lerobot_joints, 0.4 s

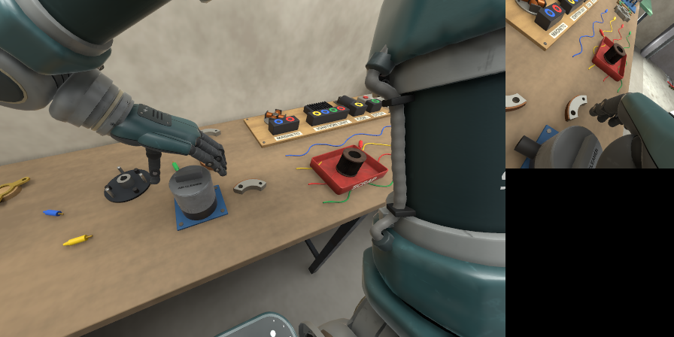R joints 149 3 -121 100 137 -103 158, 388 7 117, -1 0 -100, 0 -100 0, 96, tips 14 -12 123, 22 105 124, 5 106 126, -13 107 121, -28 104 102. Torso joints 448. Base. Head -20 45. Camera 129 -28 352, 66 -24 -71, -34 -94 0
{"j1.pos": 149.0, "j2.pos": 2.6, "j3.pos": -120.8, "j4.pos": 99.7, "j5.pos": 136.5, "j6.pos": -102.7, "j7.pos": 157.6, "grip.pos": 100, "thumb_x.pos": 13.8, "thumb_y.pos": -12.0, "thumb_z.pos": 123.0, "index_x.pos": 22.0, "index_y.pos": 105.3, "index_z.pos": 124.4, "middle_x.pos": 5.0, "middle_y.pos": 105.8, "middle_z.pos": 125.8, "ring_x.pos": -12.8, "ring_y.pos": 106.9, "ring_z.pos": 121.2, "little_x.pos": -27.9, "little_y.pos": 103.9, "little_z.pos": 102.1, "t1.pos": 448.4, "forward.pos": 0.0, "left.pos": 0.0, "turn_left.pos": 0.0, "pan.pos": -20.0, "tilt.pos": 44.9}

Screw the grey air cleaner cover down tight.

{"j1.pos": 155.4, "j2.pos": 13.8, "j3.pos": -111.0, "j4.pos": 106.5, "j5.pos": 124.0, "j6.pos": -103.6, "j7.pos": 131.0, "grip.pos": 100, "thumb_x.pos": 14.0, "thumb_y.pos": -12.0, "thumb_z.pos": 123.0, "index_x.pos": 21.8, "index_y.pos": 105.8, "index_z.pos": 124.2, "middle_x.pos": 5.0, "middle_y.pos": 106.1, "middle_z.pos": 125.8, "ring_x.pos": -12.8, "ring_y.pos": 107.1, "ring_z.pos": 121.1, "little_x.pos": -27.8, "little_y.pos": 104.1, "little_z.pos": 101.9, "t1.pos": 448.1, "forward.pos": 0.0, "left.pos": 0.0, "turn_left.pos": 0.0, "pan.pos": -20.0, "tilt.pos": 44.9}
